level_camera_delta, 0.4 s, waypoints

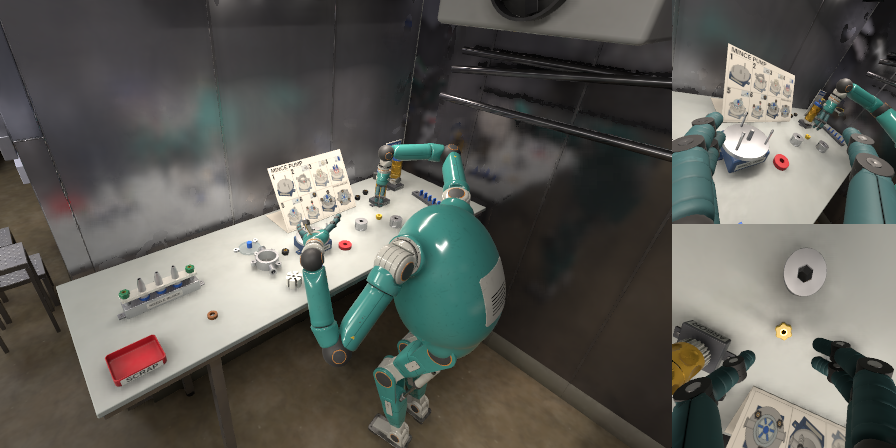R 246 853 1591, -1 100 1, -28 1 -96, 62, tips 0 -41 146, 12 39 147, -12 38 147. L -32 722 1149, 5 7 100, 91 -41 -2, 126, tips 0 75 145, 12 -74 147, -12 -74 147. Base. Camera 960, 2 53 85, 100 -4 0

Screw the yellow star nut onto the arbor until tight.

R500560501500500500501t500500500i500501500 L500500500 B500500500
